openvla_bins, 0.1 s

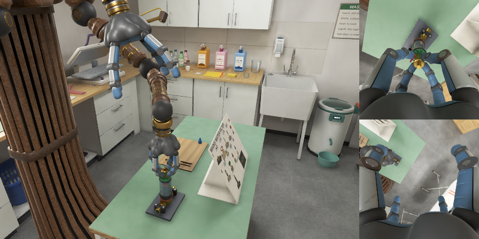R -100 -112 698, 31 91 27, -50 40 -77, 195, tips 0 -110 179, 109 0 179, 0 109 179, -109 0 179. L -63 220 1060, 1 90 43, 54 -37 76, 23, tips 0 21 178, 29 -1 178, -1 -22 178, -22 0 179. Base. Camera 847, 0 -90 -43

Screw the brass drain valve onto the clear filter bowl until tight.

128 128 128 128 128 128 255 128 128 128 128 128 128 128 128 128 128 128 128 129 128 128 128 163 144 11 128 128 128 128 128 128 128 128 128 128 128 128 128 128 128
